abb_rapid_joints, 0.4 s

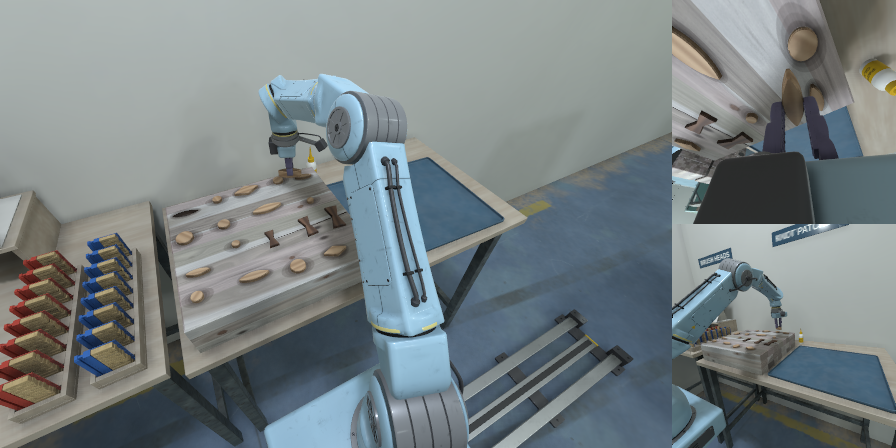R joints 18 45 26 67 -44 86 -85, 679 -48 158, 0 0 -100, 92 -39 0, 20. Torso joints 399. Base. Camera 12 148 629, 63 -32 -71, -45 -89 0
MoveAbsJ [17.8,44.7,26.3,67.2,-43.9,85.8,-84.6], vmax, fine, tool0;
g_MoveTo 20.2;
Set_torso [399.1];
Set_base [0.0,0.0,0.0];

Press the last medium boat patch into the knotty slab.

MoveAbsJ [8.8,45.6,27.6,66.2,-45.1,86.3,-83.8], vmax, fine, tool0;
g_MoveTo 0.3;
Set_base [0.0,-0.3,0.0];
